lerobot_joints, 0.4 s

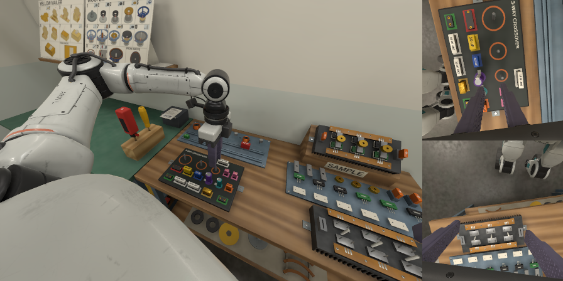R joints 125 47 -99 109 -62 98 -118, 391 -202 235, 0 0 -100, 0 100 0, 128. L joints 110 61 -106 117 99 -87 -19, 398 268 97, 0 -1 -100, 96 28 0, 31. Torso joints 349. Base. Head 41 40. Camera 134 56 469, 58 50 -64, 66 -75 0
{"right_j1.pos": 125.0, "right_j2.pos": 47.1, "right_j3.pos": -99.1, "right_j4.pos": 108.9, "right_j5.pos": -62.2, "right_j6.pos": 98.1, "right_j7.pos": -118.0, "right_grip.pos": 100, "left_j1.pos": 110.1, "left_j2.pos": 60.9, "left_j3.pos": -105.9, "left_j4.pos": 117.4, "left_j5.pos": 99.4, "left_j6.pos": -86.9, "left_j7.pos": -18.7, "left_grip.pos": 24, "t1.pos": 349.1, "forward.pos": 0.0, "left.pos": 0.0, "turn_left.pos": 0.0, "pan.pos": 41.1, "tilt.pos": 39.9}

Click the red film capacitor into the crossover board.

{"right_j1.pos": 124.8, "right_j2.pos": 47.2, "right_j3.pos": -99.3, "right_j4.pos": 109.1, "right_j5.pos": -62.5, "right_j6.pos": 97.8, "right_j7.pos": -117.9, "right_grip.pos": 100, "left_j1.pos": 106.1, "left_j2.pos": 47.0, "left_j3.pos": -105.3, "left_j4.pos": 91.9, "left_j5.pos": 100.9, "left_j6.pos": -86.1, "left_j7.pos": -30.6, "left_grip.pos": 24, "t1.pos": 351.8, "forward.pos": 0.1, "left.pos": -0.1, "turn_left.pos": 0.0, "pan.pos": 41.1, "tilt.pos": 39.9}
